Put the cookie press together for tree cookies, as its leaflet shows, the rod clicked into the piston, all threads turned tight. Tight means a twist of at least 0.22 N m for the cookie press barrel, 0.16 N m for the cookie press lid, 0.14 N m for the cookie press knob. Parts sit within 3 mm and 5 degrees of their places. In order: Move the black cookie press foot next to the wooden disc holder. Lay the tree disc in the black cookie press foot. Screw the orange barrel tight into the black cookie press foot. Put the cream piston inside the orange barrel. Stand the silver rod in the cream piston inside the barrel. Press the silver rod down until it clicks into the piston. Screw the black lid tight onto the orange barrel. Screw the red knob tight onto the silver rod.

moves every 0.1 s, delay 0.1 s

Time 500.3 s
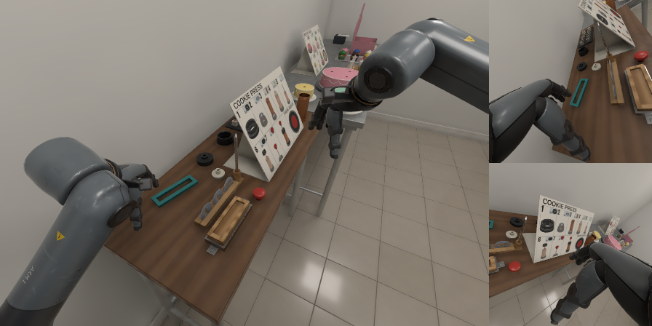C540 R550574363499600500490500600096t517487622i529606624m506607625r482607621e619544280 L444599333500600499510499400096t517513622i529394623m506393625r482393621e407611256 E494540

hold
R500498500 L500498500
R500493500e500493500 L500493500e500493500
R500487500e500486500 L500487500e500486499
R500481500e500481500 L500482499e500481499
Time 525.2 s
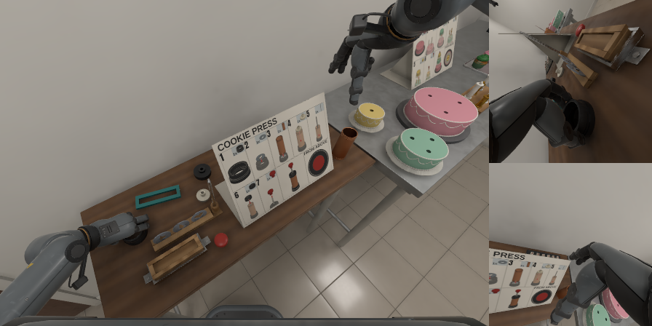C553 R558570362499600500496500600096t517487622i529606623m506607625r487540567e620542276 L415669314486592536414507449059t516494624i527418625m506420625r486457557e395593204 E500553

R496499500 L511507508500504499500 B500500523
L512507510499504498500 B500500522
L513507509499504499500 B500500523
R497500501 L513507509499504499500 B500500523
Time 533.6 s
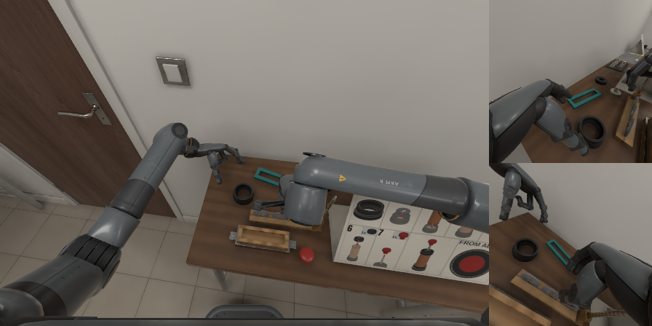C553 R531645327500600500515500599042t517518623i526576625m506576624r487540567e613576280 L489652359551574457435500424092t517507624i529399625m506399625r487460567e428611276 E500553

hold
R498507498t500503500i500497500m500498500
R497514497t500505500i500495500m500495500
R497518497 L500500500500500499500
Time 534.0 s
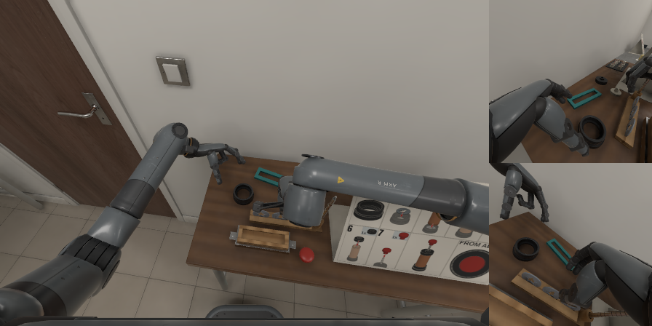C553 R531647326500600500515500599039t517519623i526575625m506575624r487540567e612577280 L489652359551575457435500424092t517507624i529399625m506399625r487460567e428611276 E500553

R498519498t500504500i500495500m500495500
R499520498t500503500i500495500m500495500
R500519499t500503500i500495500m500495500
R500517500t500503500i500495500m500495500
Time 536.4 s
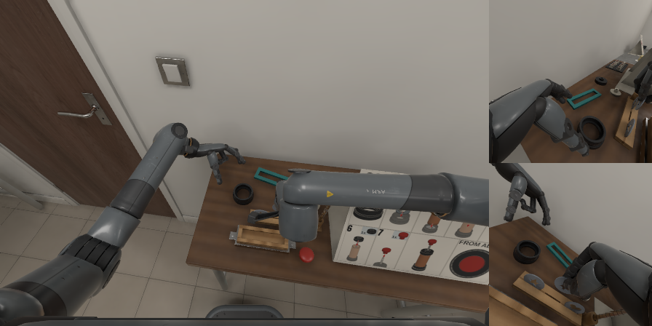C553 R528646326501599512515487598000t517539622i524551625m506551623r487540560e609574286 L489652359551574457435500424092t517507624i529399625m506399625r487460567e428611276 E500553

R482479510514501497500e455456548
R479481512514501497500e448466540
R474492514517501497500r500501499e430473538
R466506518520501497500e412484534
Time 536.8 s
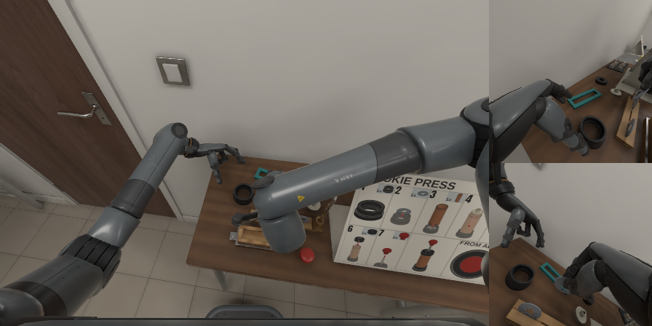C553 R520637331505594534515466593000t517539622i524551625m506551623r487541558e592554306 L489652359551574457435500424092t517507624i529399625m506399625r487460567e429611276 E500553

R462518521522501496500e403501521
R461528521523501495500e403518505
R468533516522501496500e417532491
R479534509519500497500e438537483
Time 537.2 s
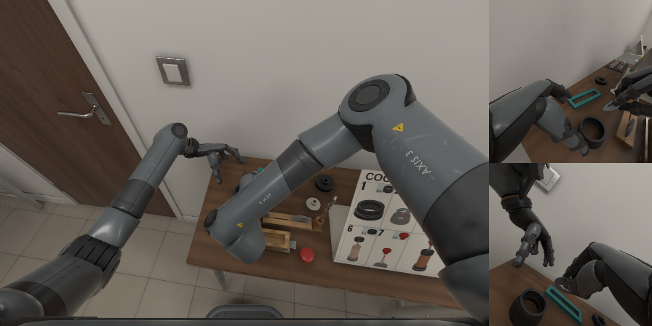C553 R505645342511577563513436576000t517539622i524551625m506551623r487542557e552554315 L490652359551574457435500424092t517507624i529399625m506399625r487460567e429611276 E500553

R489529503513500498500e461532483
R496522500507500499500e479523487
R500514499503500500500e490514492
hold
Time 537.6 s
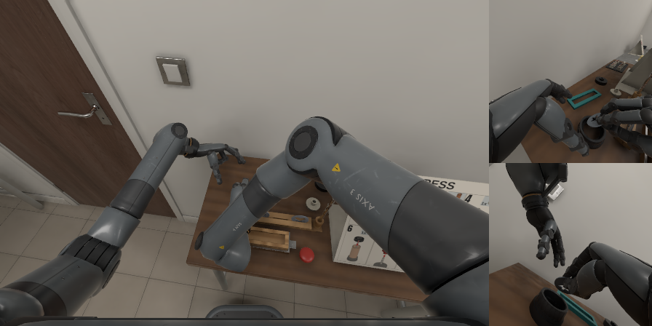C553 R501656344513564576511423563000t517539622i524551625m506551623r487542557e532567308 L489652359551574457435500424092t517507624i529399625m506399625r487460567e428611276 E500553

hold
hold
hold
R500501502
R499502504
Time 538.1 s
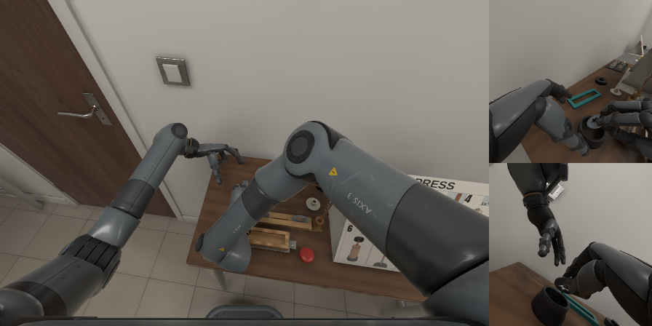C553 R501656344513564576511423563000t517539622i524551625m506551623r487542557e532569308 L489653359551574457435500424092t517507624i529399625m506399625r487460567e429611276 E500553

R498502504
R498502503
R499504502
R500506500
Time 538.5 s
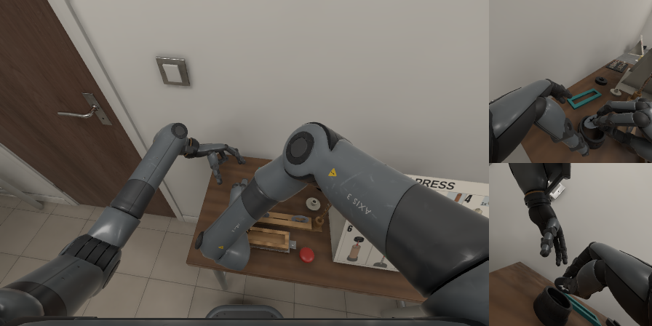C553 R500657346513564576511423563000t517539622i524551625m506551623r487542557e532569307 L489652359551574457435500424092t517507624i529399625m506399625r487460567e429611276 E500553

R500507499
R500507500
R500506500
R500505500
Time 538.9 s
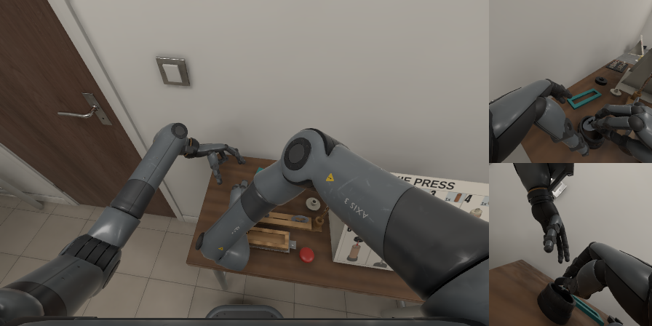C553 R500660346513564576511423563000t517539622i524551625m506551623r487542557e531572306 L489652359551574457435500424092t517507624i529399625m506399625r487460567e428611276 E500553

R500503500i498479489m500486492r500501499
R501503501
R501503502
R501503502
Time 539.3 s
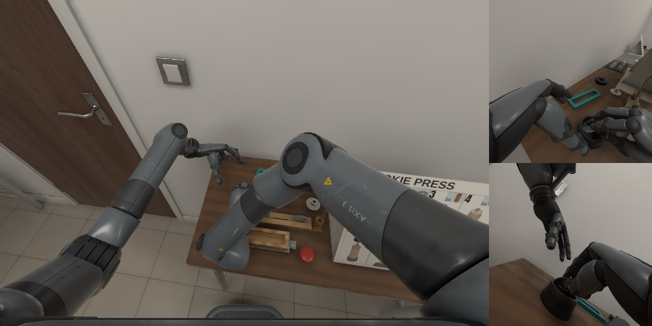C553 R500662346513564576511423563000t517539622i524550625m506551624r486543556e531573305 L489652359551574457435500424092t517507624i529399625m506399625r487460567e429611276 E500553

hold
hold
hold
Rt503517493i499489495m500493496
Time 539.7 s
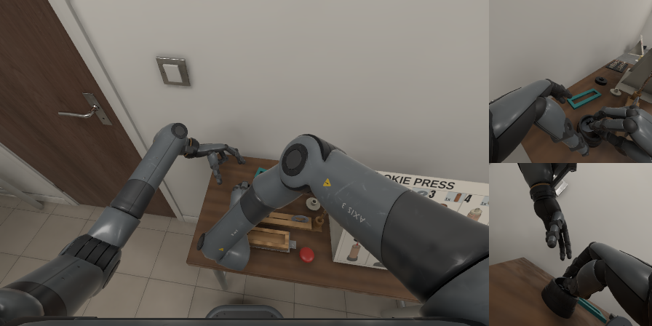C553 R500662347513564576511423563000t517539622i524550625m506551624r486543556e530574305 L489652359551574457435500424092t517507624i529399625m506399625r487460567e429611276 E500553

Rt500501500i500499500m500499500
Rt500499500i500501500m500501500
Rt500499500i500501500m500502500
Rt500499499i500502499m500502499
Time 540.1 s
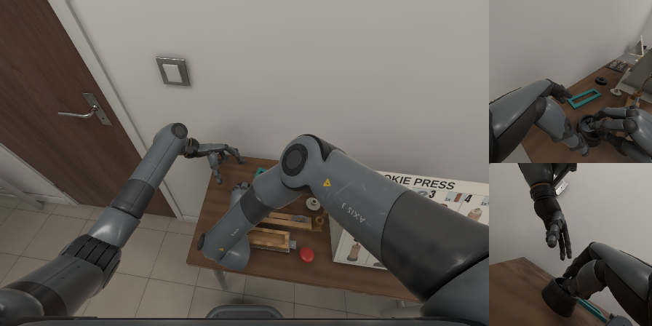C553 R500663346513564576511423563000t517536623i524552625m506551624r486543556e530574305 L489652359551574457435500424092t517507624i529399625m506399625r487460567e429611276 E500553

Rt500499500i500504500m500503500
Rt500495500i501513501m500507501r500498504
Ri501508500m500507501r500497506
Rr500498507
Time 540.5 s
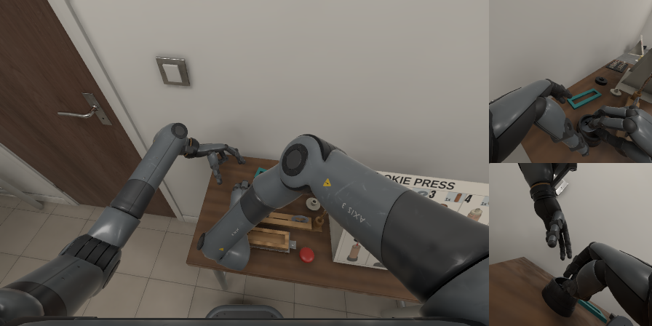C553 R500663347513564576511423563006t517534623i524557625m506556624r486542557e530574305 L489652359551574457435500424092t517507624i529399625m506399625r487460567e429611276 E500553

Rt500497501r500499506
R500500500t500496501m500501500r500500504
R500500502r500500503
R500500501t500496501
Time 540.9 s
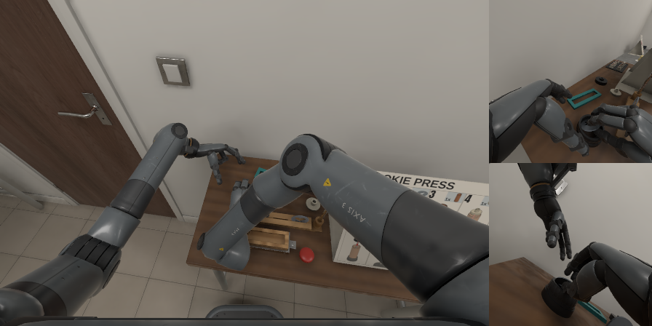C553 R500662347513564576511423563012t517532623i525562625m506560624r487540565e530573305 L489652359551574457435500424092t517507624i529399625m506399625r487460567e429611276 E500553

R500499497t500496501
R499497491t500496501
R498496487
R497493485t499496501
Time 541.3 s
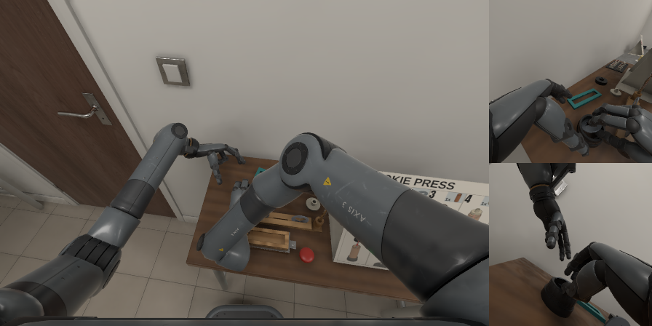C553 R500662345513564576511423563015t517530624i525562625m506561624r487540567e530573305 L489653359551574457435500424092t517507624i529399625m506399625r487460567e428611276 E500553

R497488484e502495503
R498484486t500501500e505493505
R499483489t500505499e503490505
R499486493e501492503
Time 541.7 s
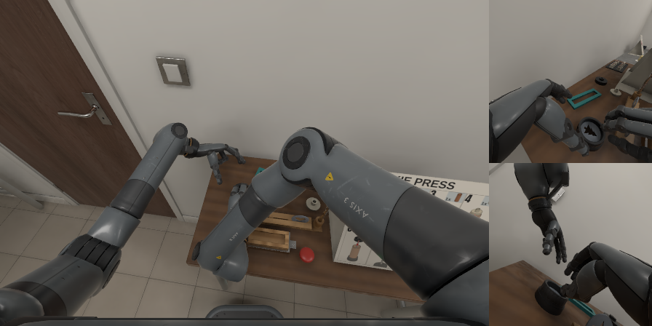C553 R499657339513564575511423563018t516527624i525562625m506561624r487540567e531570307 L490652359551574457435500424092t517507624i529399625m506399625r487460567e429611276 E500553

hold
R500498499
hold
hold
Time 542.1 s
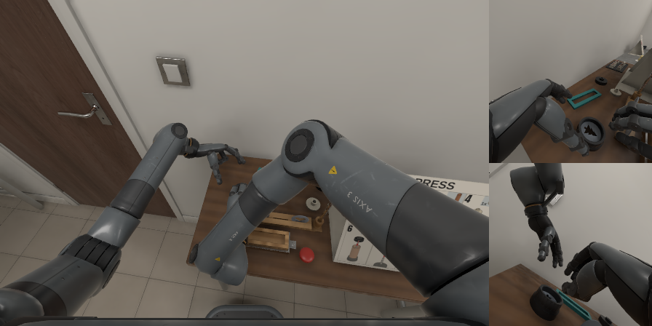C553 R499653337513564576511423563013t517532623i525562625m506561624r487540567e531568307 L489652359551574457435500424092t517507624i529399625m506399625r487460567e429611276 E500553

R500488496499502500500t500494500i501506500m500507500
R501475493498504500500t500489500i501511500m500512500
R508463499496506501500t500484500i501516500m500516500e497459508
R518456507494509501500t500482500i502517500m500517500e498443508
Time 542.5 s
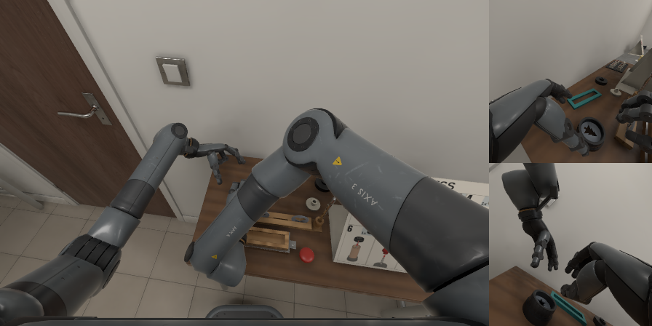C553 R499646335516566573514425565029t517524624i526569625m506569624r487540567e531564309 L489652359551574457435500424092t517507624i529399625m506399625r487460567e428611276 E500553

R527455513493511501500t500482500i502518500m500518500e505437506 Le500500501
R533459516493511502500t500482500i502517500m500517500e518443505
R538462517493511502500m500512500e525446502
R541465516493511502500e529449498
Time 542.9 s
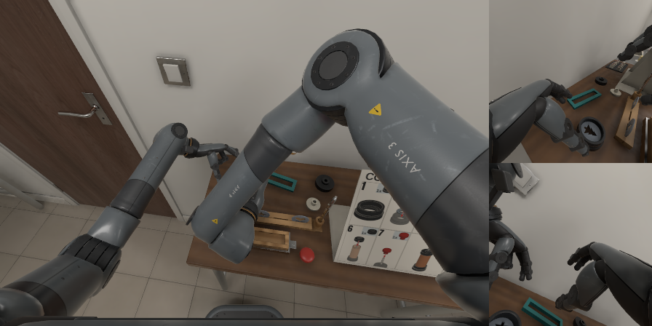C553 R512628340524574563526432569073t516502624i528592625m506591625r487540567e535539312 L490652359552574457435500424092t517507624i529399625m506399625r487460567e429611276 E500553

R543466515494511502500
R543467514494510503500
R543469513494510503500
R545470512495510503500
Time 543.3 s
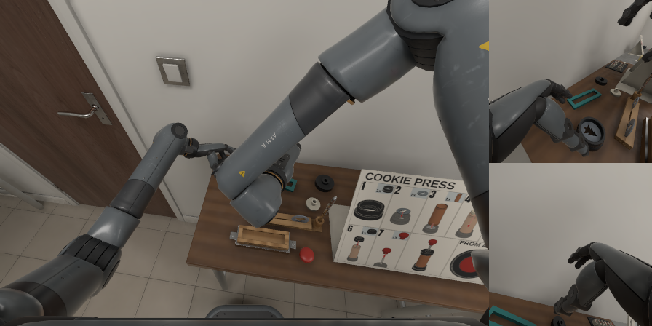C553 R530613346529581552540441570080t516498624i528595625m506595625r487540567e550518310 L489652359551574457435500424092t517507624i529399625m506399625r487460567e429611276 E500553

R546471511495510503500e553473481
R546471510495510503500e555477476
R548473509495509503500
R548475508495509503500
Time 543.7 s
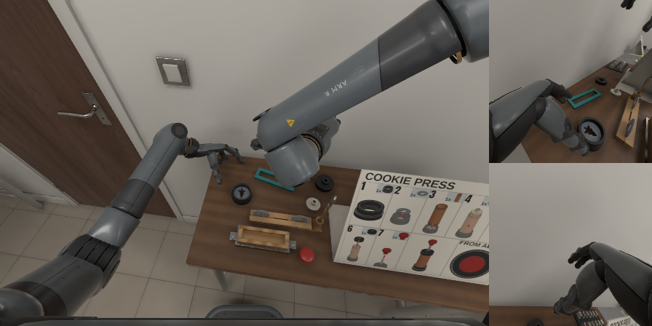C553 R550601350531586541553449568080t516498624i528595625m506595625r487540567e573505301 L489652359551574457435500424092t517507624i529399625m506399625r487460567e428611276 E500553

R548475507496509503500e550492466
R549476506496509504500e559506462
R550479504496509504500e560519461
R553481503496509503500e551521460
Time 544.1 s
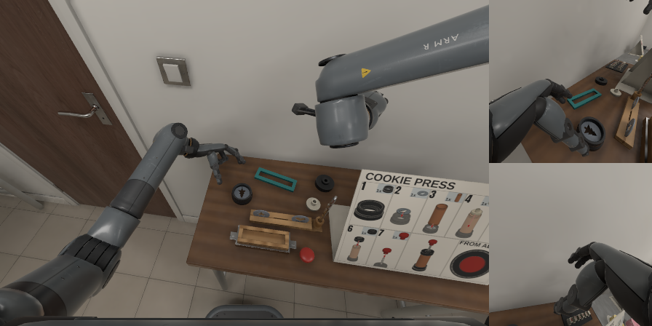C553 R571590353530590531564457564080t516498624i528595625m506595625r487540567e596502286 L490652359552574457435500424092t517507624i529399625m506399625r487460567e429611276 E500553

R554482501496509503500e541520459
R552484498497508504500e534522459
R552486495497508504500e530524459
R553490493497508504500
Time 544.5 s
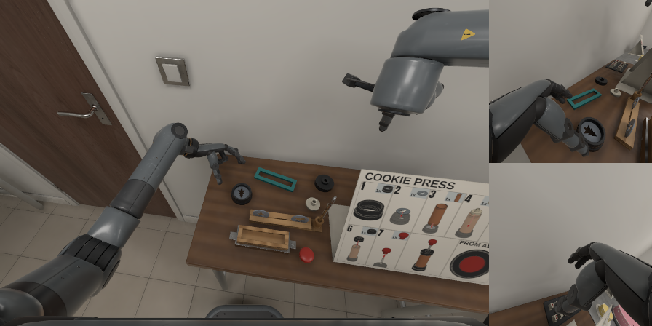C553 R595583352528593522574464557080t516498624i528595625m506595625r487540567e615511267 L489652359551574457435500424092t517507624i529399625m506399625r487460567e428611276 E500553

R555493491497508504500
R553495489497508504500
R552498486498508504500
R551500483498507504500
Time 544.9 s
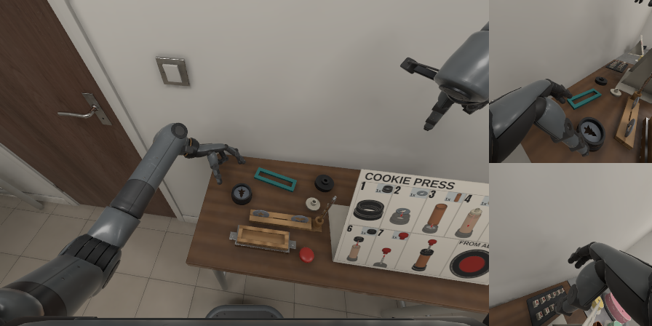C553 R618581348524596514582472549080t516498624i528595625m506595625r487540567e624521251 L489652359551574457435500424092t517507624i529399625m506399625r487460567e428611276 E500553

R550502479498507504500
R549505476498507504500e504522470
R547507473498507504500e502523470
R545509471498507504500e500522471
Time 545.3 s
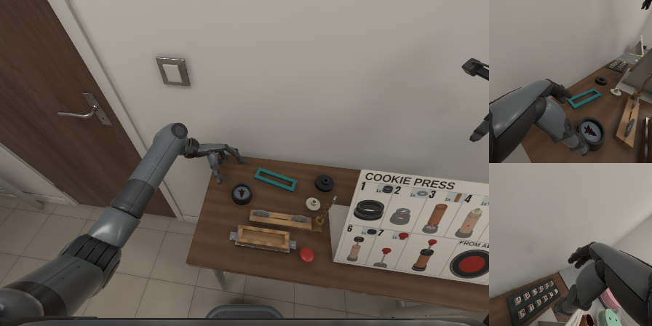C553 R640582338519598509589479541080t516498624i528595625m506595625r487540567e627530237 L489653359551574457435500424092t517507624i529399625m506399625r487460567e428611276 E500553

R543511468498507503500
R540513466498506503500
R537516464498506504500e493509471
R534518462499506504500e492501474
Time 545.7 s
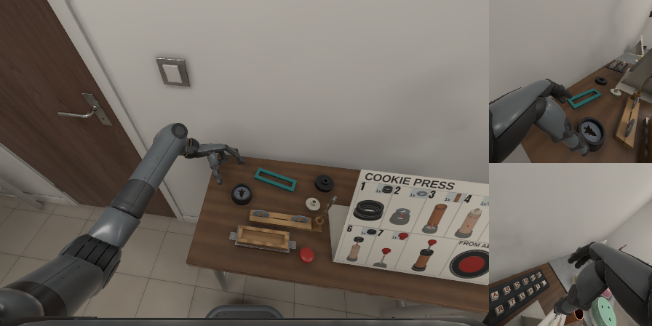C553 R658588323514599505593485533080t516498624i528595625m506595625r487540567e626539224 L489653359551574457435500424092t517507624i529399625m506399625r487460567e428611276 E500553

R532521462499506504500e491493476
R531523462499506503500e491488480
R530526464499505503500e493487487
R530530466499505504500e495487493
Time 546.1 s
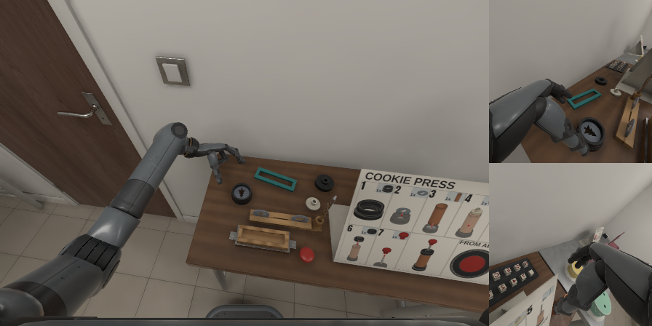C553 R672597306509600502596491525080t516498624i528595625m506595625r487540567e622536214 L489652359551574457435500424092t517507624i529399625m506399625r487460567e428611276 E500553

R529534469499505504500e498486501
R529537471499505503500e501489507
R527540474499505503500e504492513
R524542478499505503500e506494519
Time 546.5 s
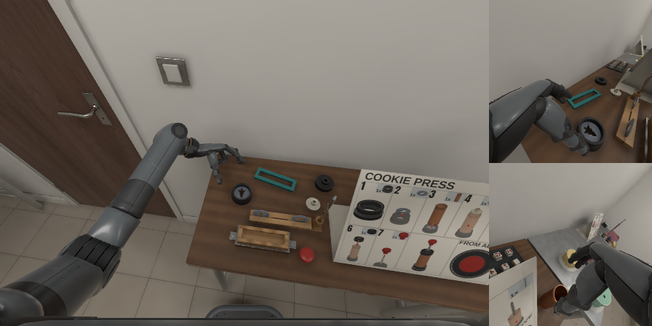C553 R685612292504600501598496517080t516498624i528595625m506595625r487540567e621531214 L489652359551574457435500424092t517507624i529399625m506399625r487460567e428611276 E500553

R517539484500504503500e508497523
R510534491500503502500e507495525
R505526496500502501500e506495525
R501519498e504497519
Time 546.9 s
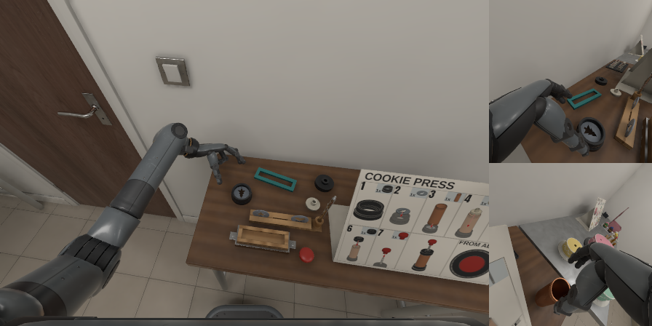C553 R691628286500600500599500512080t516498624i528595625m506595625r487540567e624529223 L489652359551574457435500424092t517507624i529399625m506399625r487460567e428611276 E500553

R499509500e502499510
R499502500
hold
hold
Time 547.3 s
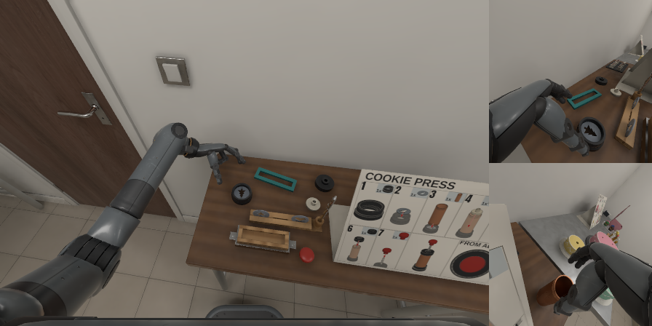C553 R692631286500600500599500512080t516498624i528595625m506595625r487540567e625528228 L489652359551574457435500424092t517507624i529399625m506399625r487460567e428611276 E500553

hold
hold
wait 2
R499499501
hold
